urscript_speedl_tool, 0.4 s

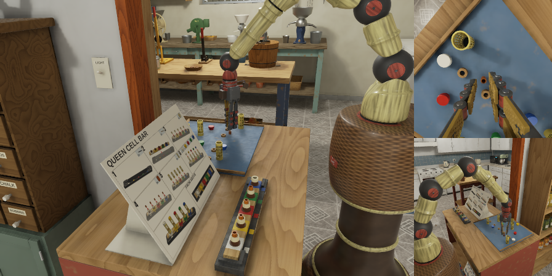R 84 537 1322, 0 100 0, 50 0 -86, 24. Base. Camera 595, -2 42 91, 100 4 0

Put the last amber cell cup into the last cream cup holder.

speedl(in_tool([-0.004, 0.004, 0.000, 0.00, 0.00, 0.00]), a=5)
rq_move(209)
set_base([0.000, 0.000, 0.000])
